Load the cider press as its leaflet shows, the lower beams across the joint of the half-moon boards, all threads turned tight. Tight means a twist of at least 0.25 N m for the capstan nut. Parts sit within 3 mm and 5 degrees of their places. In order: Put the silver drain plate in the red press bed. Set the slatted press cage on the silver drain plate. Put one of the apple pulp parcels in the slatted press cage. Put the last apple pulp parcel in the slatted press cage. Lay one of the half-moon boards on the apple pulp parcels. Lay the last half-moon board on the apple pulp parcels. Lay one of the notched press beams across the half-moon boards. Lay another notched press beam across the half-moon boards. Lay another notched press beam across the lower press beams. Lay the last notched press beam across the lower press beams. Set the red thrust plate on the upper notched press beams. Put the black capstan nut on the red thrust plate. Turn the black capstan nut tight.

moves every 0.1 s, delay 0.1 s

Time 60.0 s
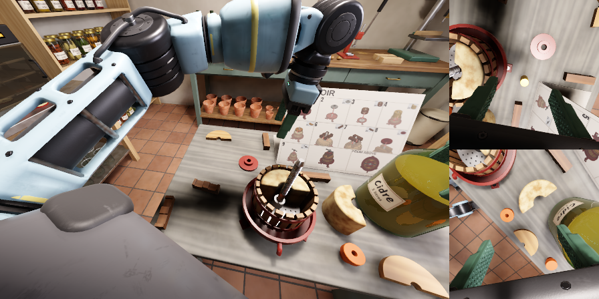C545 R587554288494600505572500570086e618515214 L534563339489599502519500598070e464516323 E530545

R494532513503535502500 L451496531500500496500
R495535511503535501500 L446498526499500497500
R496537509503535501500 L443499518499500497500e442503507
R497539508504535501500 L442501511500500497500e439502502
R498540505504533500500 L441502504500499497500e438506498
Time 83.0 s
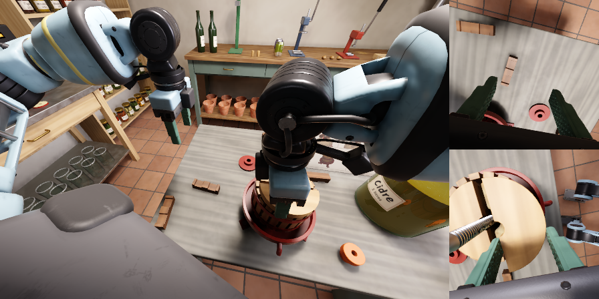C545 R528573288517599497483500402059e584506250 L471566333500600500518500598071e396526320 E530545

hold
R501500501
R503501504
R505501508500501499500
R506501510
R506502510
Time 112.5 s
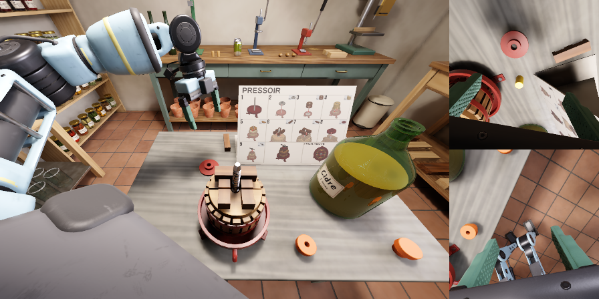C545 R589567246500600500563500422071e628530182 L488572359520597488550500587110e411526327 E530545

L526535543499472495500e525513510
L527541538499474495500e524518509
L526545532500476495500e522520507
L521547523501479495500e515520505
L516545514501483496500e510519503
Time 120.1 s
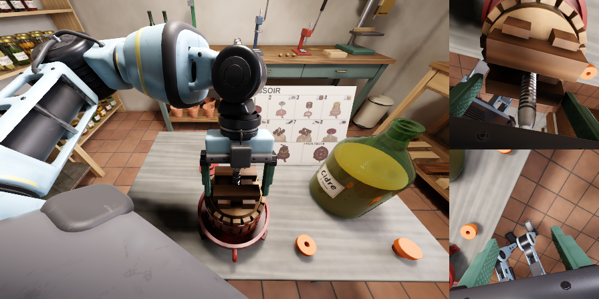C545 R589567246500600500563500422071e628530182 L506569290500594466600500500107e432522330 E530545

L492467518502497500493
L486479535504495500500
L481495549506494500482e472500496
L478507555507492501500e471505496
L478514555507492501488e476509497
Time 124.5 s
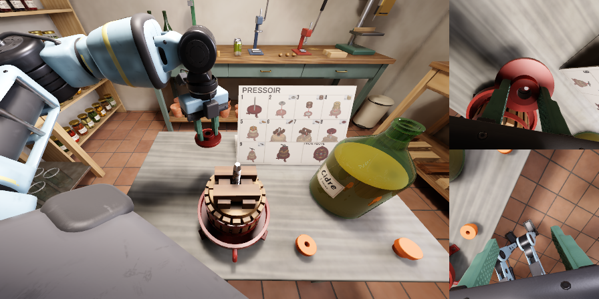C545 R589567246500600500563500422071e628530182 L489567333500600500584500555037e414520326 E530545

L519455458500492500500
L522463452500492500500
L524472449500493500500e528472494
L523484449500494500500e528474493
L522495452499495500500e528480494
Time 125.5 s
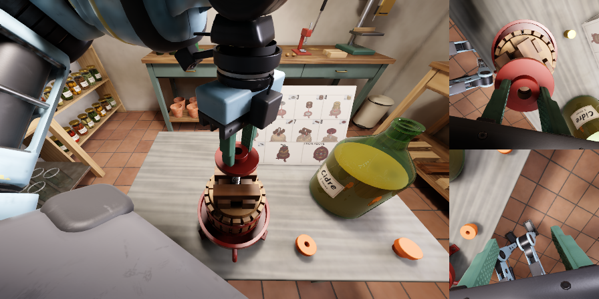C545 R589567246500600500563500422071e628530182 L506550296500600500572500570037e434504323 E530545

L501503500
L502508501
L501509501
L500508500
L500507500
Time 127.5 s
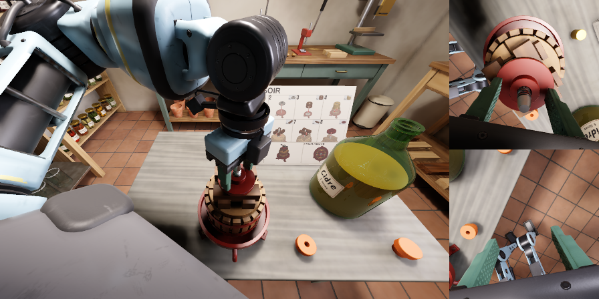C545 R589567246500600500563500422071e628530182 L506567296500600500571500570059e435512327 E530545

hold
R507496505 L500489500
R516493511 L499477500
R530494520 L494466504
R541497529 L486463511e482488493
R547499534 L472477523e465499496
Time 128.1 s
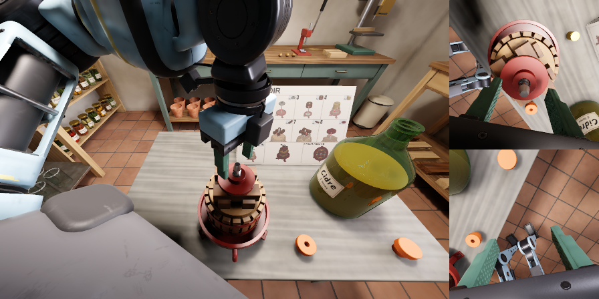C545 R601564254499600500563501422071e628530185 L503553299500600500571500570059e431507325 E530545

R550499535 L460497533e453514499
R549499535 L459516534e453522499
R545500532 L466527527
R536500524 L480527516
R524500516 L492522507
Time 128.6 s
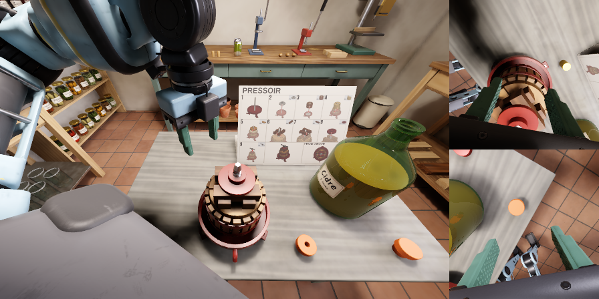C545 R626564272499600500563501422071e627530197 L486562314500600500571500570059e410517324 E530545

R512500508 L498513502
R504500503
hold
hold
L500500500
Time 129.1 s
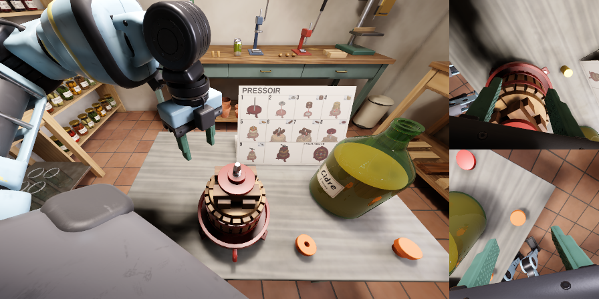C545 R628564273499600500563501423071e627530199 L485564314500600500571500570059e409519324 E530545

hold
B501499502
B504495507
B508490513
B513485520
B518480527
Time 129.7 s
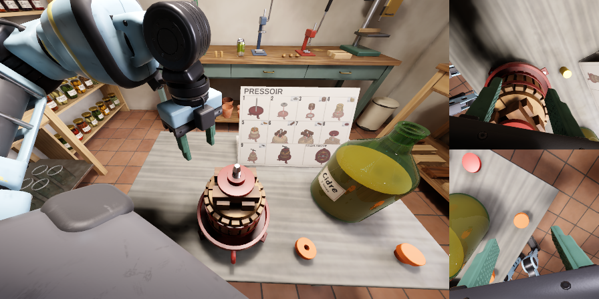C545 R628564273500600500563501422071e627530199 L485564314500600500571500570059e409519325 E530545

B522476533
B526473538
R501501500 B529470542
B531468546
B532467548
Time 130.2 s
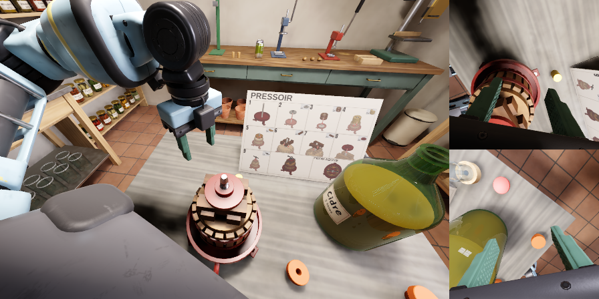C545 R628564273499600500563501422071e627530199 L485564314500600500571500570059e409519324 E530545

B533466549
B533465549
B532466549
B531467547
B529469543
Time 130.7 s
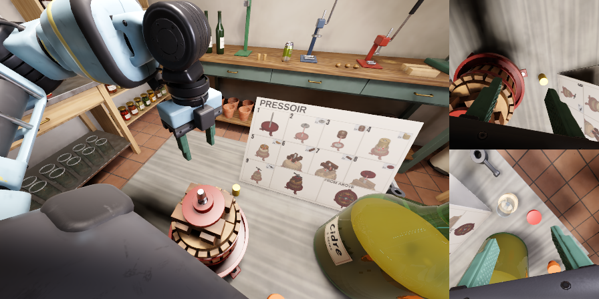C545 R628564273499600500563501422071e627530199 L485564314500600500571500570059e409519324 E530545

B526472539
B523476535
B519479530
B515483523
B511488516
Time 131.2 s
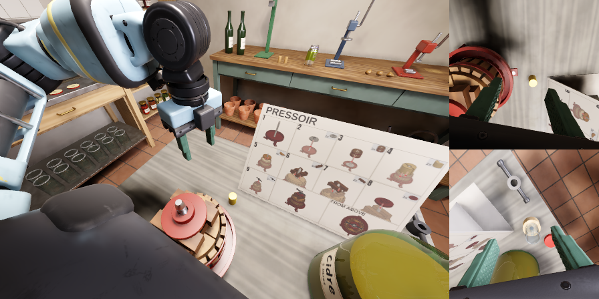C545 R628564273499600500563501423071e626530199 L485564314500600500571500570059e409519324 E530545

B506494509
hold
hold
hold
hold
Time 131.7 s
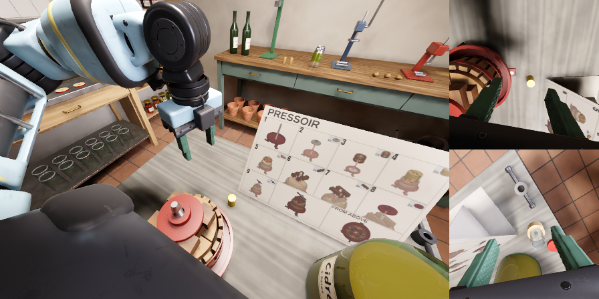C545 R628564273499600500563501422071e627530199 L485564314500600500571500570059e409519325 E530545

hold
hold
hold
R504497503500499500500 L499492504
R509497507500498500500 L497485510
R514510512500495500500 L493486524
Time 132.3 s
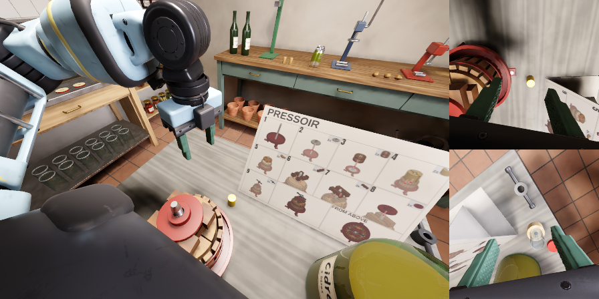C545 R629563274499600500564501423071e626530200 L485562315500600500571500570059e409518324 E530545

R516528514500492500495 L489490538
R515542513500489499500 L486496548
R512549510500487499494 L485502551e492508499
R508552506500486500500 L486510547e494506499
R505552503500487500500 L489515539
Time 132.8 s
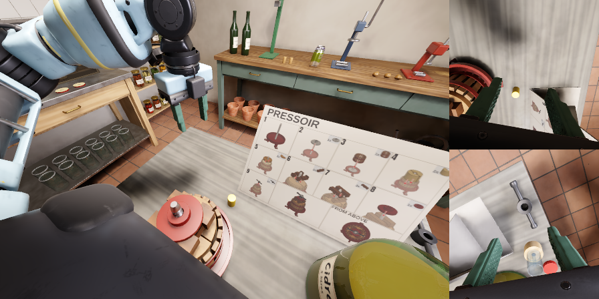C545 R637585281499600500579500439063e626538205 L478560340500600499571500570059e404522323 E530545

R503548502500489499500 L493517526
R502542501501491499500 L496517514
R501531500501494500500 L498511505
R500521500500497500500
R500510500
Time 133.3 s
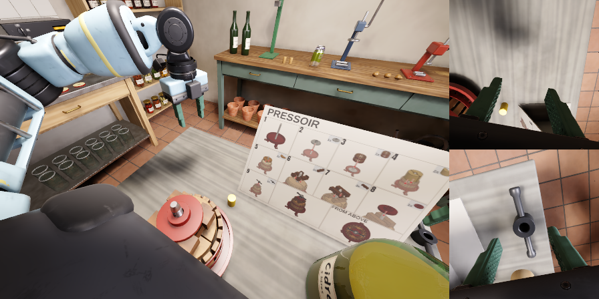C545 R638605281500600500587500450063e626547205 L476567348500600500571500570059e403525324 E530545

hold
R500500500
hold
R499501500
R498509499
R498517498501501500500
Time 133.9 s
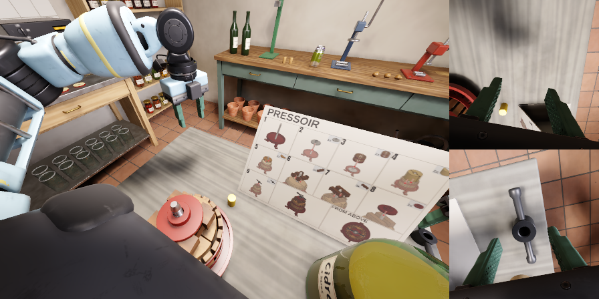C545 R638607281500600500587500451063e626548205 L476567348500600500571500570059e403525324 E530545

R499522498e500506498
R499523499e499506500
R500519500e499506502 L500500501
R500514500500500500460
R500508500500500500460
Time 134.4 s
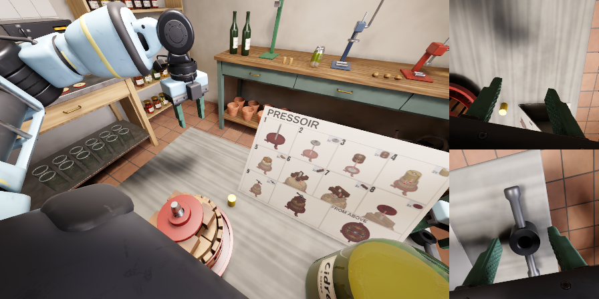C545 R637618281500600501587500450063e626551205 L476567348500600500571500570059e403525324 E530545

R500503500500500500460
R500501500500500500460
R499501500500500500490
R499501500500500500490
R500501500500500500490
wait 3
R500490500
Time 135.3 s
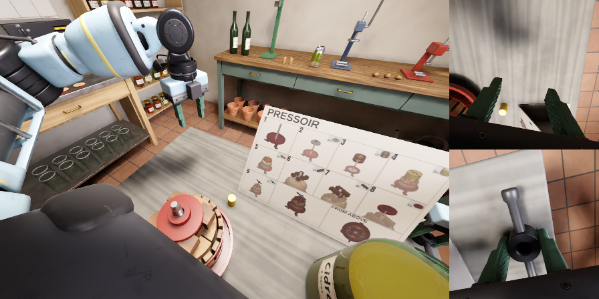C545 R637619281500600501586500450037e626552205 L476567348500600500571500570059e403525324 E530545

R499478499
R498462497
R496452493500499500500
R491445487500497500500
R486445483499495500500
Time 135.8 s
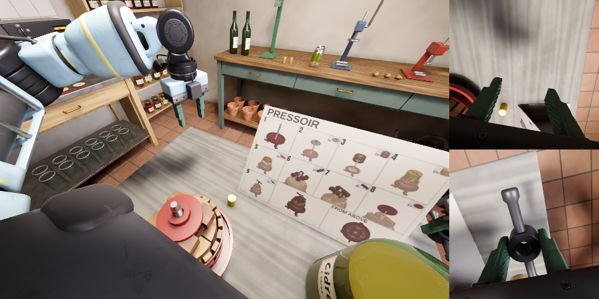C545 R636602278500600501587500451037e627544200 L476567348500600500571500570059e403525324 E530545

R480446482499493500500e502477485
R475447484500492501500
R469449488500491501500
R463454491499491500500
R458457496499490500500
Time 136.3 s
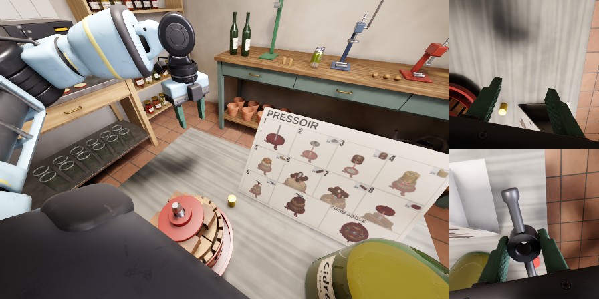C545 R623575270500600501593500464037e628535195 L476568348500600500571500570059e403526324 E530545

R453461500500490501500
R449466503500490501500e494479516
R446471506500490500500e491473520
R444476509499490500500e488474527
R443480513500490501500e486478532 L500499500
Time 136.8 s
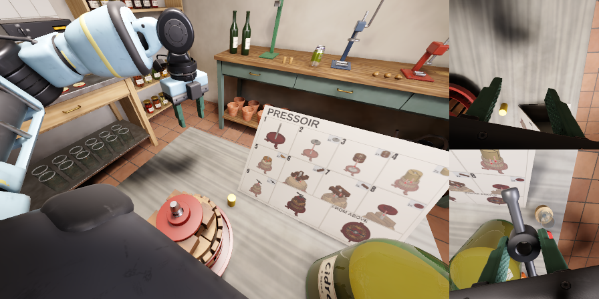C545 R596555271501600500598499482037e624522205 L476566348500600500571500570059e403525324 E530545

R444487518500491501500
R445491522500492500500
R450496526500493500500
R458501526500494500500
R471505521500496501500
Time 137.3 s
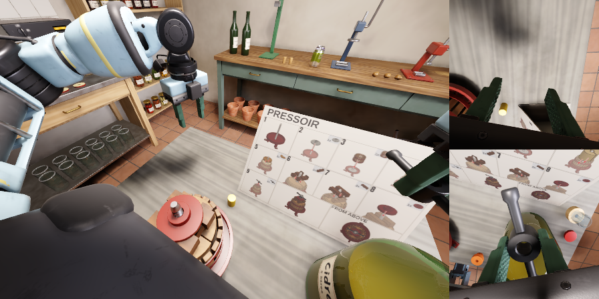C545 R567551282500600500600500498037e613516226 L476567348500600500571500570059e403525324 E530545

R483507515501497501500
R493505507
hold
hold
R500499500
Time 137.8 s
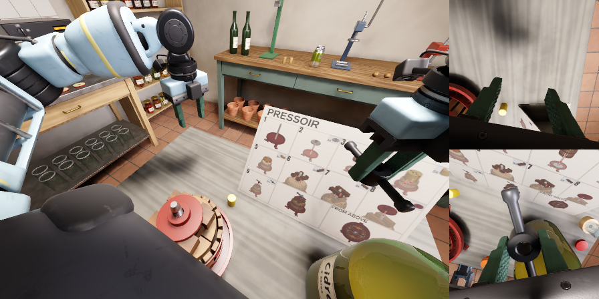C545 R560553288500600500600500501037e610517231 L476567348500600500571500570059e403525324 E530545

hold
B496504500
B489510500
B482517501
B476523501
B471528501
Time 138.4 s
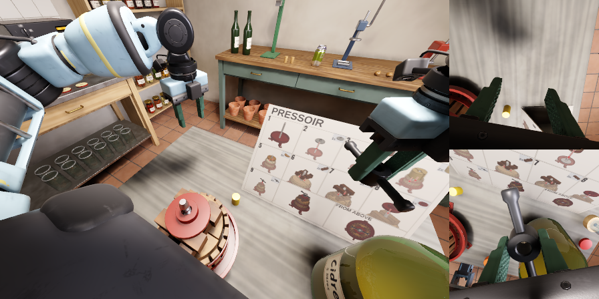C545 R560553288499600500600501501037e610517231 L476567348500600500571500570059e403525324 E530545

B467531502
B465533502
B464533502
B466532501
B469529501
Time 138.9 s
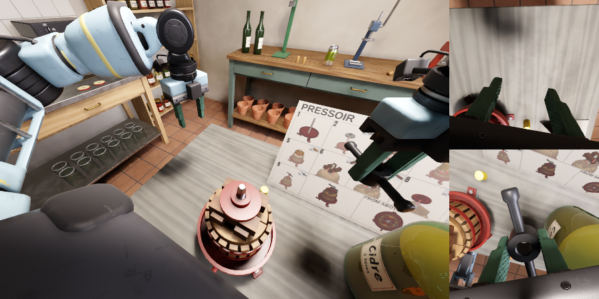C545 R560553288500600500600500501037e608517230 L476567348500600500571500570059e401525323 E530545

B473525501
B479520501
B486514501
B493507501
hold
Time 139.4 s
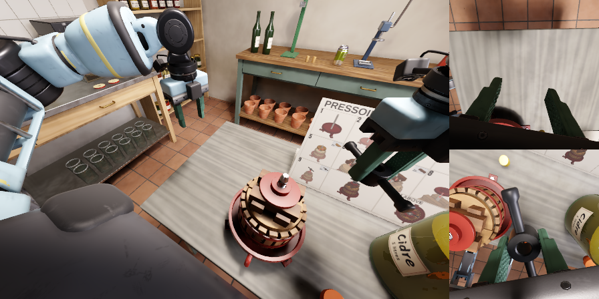C545 R561553288500600500600500501037e610517231 L476567348500600500571500570059e404525324 E530545

hold
hold
hold
R498498500
R496492500500499500500
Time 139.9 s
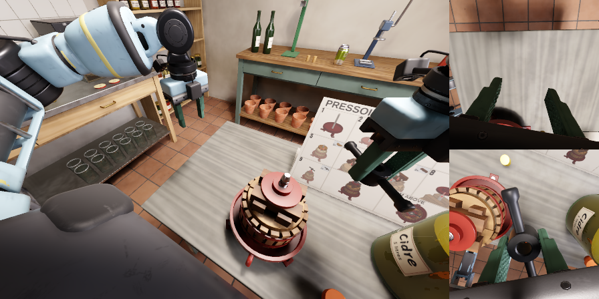C545 R560553288500600500600500501037e610517231 L476567348500600500571500570059e403525324 E530545

R491484501500497500500
R478482502500495500500
R464484503500493499500
R453489504500491499500
R449495504500489500500
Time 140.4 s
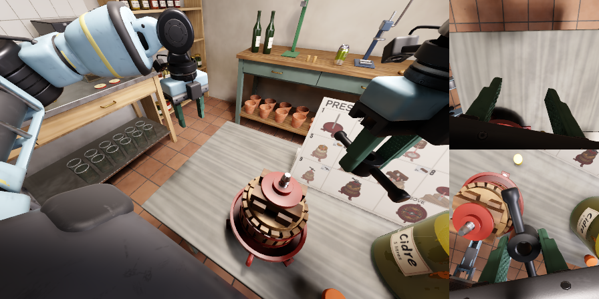C545 R548546289500600500599500510037e601511239 L476567348500600500571500570059e403525324 E530545

R452502503500490500500
R460508502500492500500
R474512502500495501500
R487513501500498501500
R496509500500499500500
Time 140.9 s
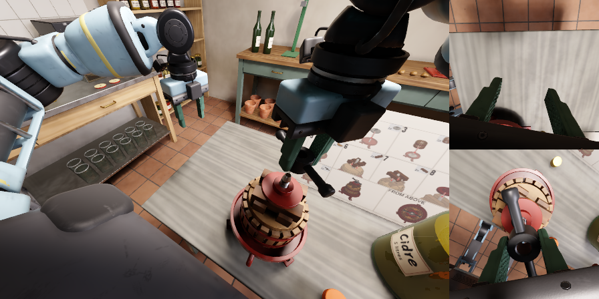C545 R528549290500600500597500524037e590512248 L476567348500600500571500570059e404525324 E530545

hold
hold
hold
R501500500
R502502500
R502504500
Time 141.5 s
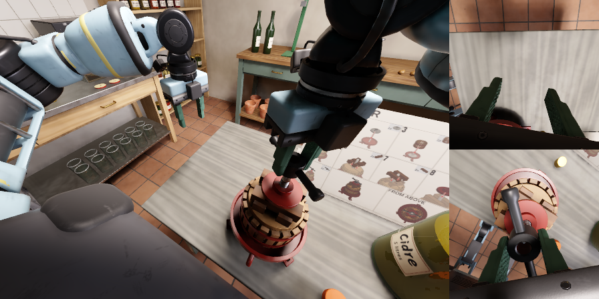C545 R528551290500600500597500525037e591513249 L476567348500600500571500570059e403525324 E530545

R502505500501500501500
R501505500
R501505500e501499499
R500505500
R500504500
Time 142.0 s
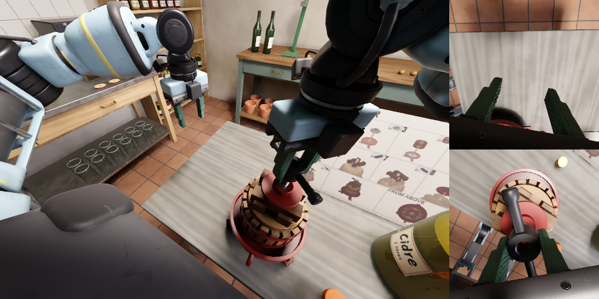C545 R528555290500600501597500525037e592514248 L476567348500600500571500570059e403525324 E530545

R500505500
R500505500
R500505500
R500504500
R500504499
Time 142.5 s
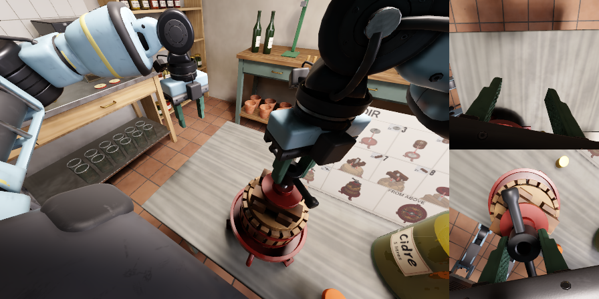C545 R528558291499600501597500525037e592515248 L476567348500600500571500570059e403525324 E530545

R500505500
R500505500
R500499500
hold
hold
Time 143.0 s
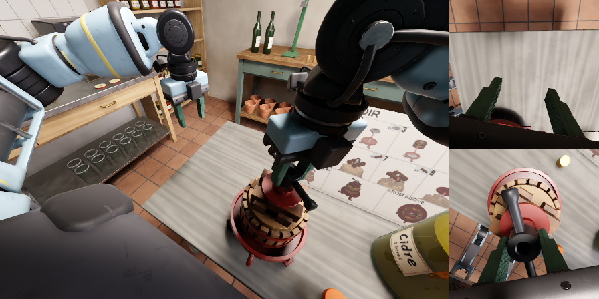C545 R528559290500600501597500525037e593516248 L476567348500600500571500570059e403525324 E530545

hold
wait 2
R502499501499500500522
R503500501499500500540
R505500501499500500540
R506500502500500499540
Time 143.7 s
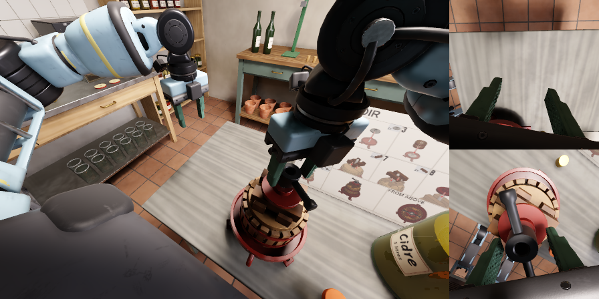C545 R529559291500600500597500525073e593516248 L476567348500600500571500570059e403525324 E530545

R509500503500500499537
R511500505
R508501513
R504501523
R512501529
